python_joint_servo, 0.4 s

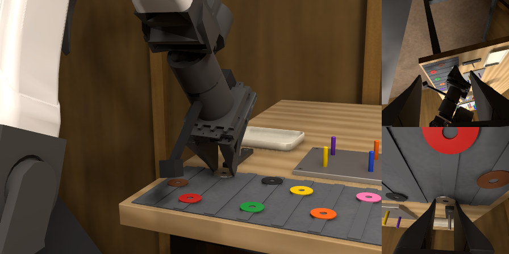R joints 39 23 117 1 95 7, 412 -28 15, 54 32 -78, -51 86 0, 29. L joints 45 -37 127 57 92 -14, 214 166 182, 40 -37 -84, 82 54 16, 75. Camera 53 -624 249, 45 86 -24, 88 -47 -3
right.servo_j([0.683, 0.402, 2.044, 0.021, 1.666, 0.118])
right.gripper.move(0.029)
left.servo_j([0.793, -0.642, 2.217, 0.995, 1.599, -0.247])
left.gripper.move(0.075)

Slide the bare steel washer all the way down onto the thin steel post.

right.servo_j([0.687, 0.360, 1.901, 0.233, 1.679, 0.116])
right.gripper.move(0.025)
